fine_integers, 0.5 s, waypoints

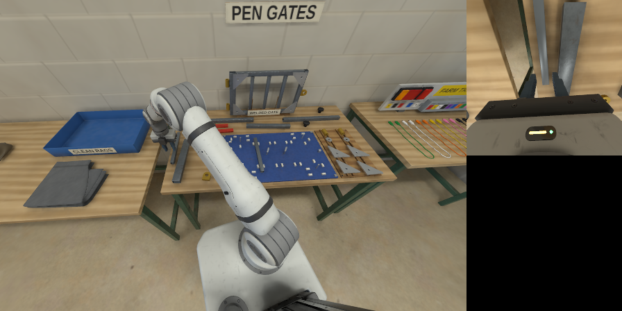R 644 278 69, 0 0 -100, -25 -97 0, 33. Base. Camera -4 126 708, 60 -20 -78, -31 -95 0
64402,27823,6927,31151,-3911,42,3277,0,0,0

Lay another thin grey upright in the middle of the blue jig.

68277,26774,6278,31152,-3909,43,3277,0,0,0
